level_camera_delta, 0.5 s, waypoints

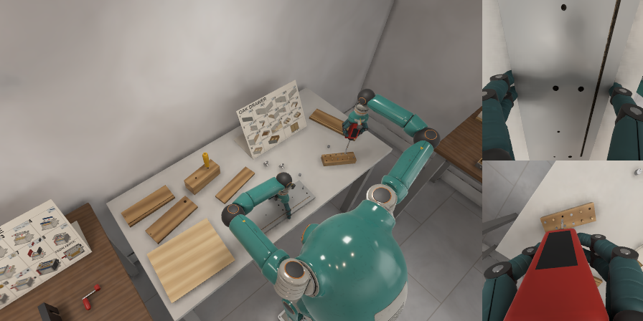R 538 1161 1032, 1 100 -1, -99 1 13, 35, tips 0 -27 145, 12 24 146, -12 26 146. L 173 1381 743, 1 100 -1, 58 -1 -82, 119, tips 0 71 147, 12 -66 147, -12 -66 147. Base. Camera 1403, -1 80 60, 100 2 0

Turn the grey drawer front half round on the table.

R500499500500500500485t500544475i500466484m500465485 L494474499501455500485t500445502i500543501m500542501 B500500500
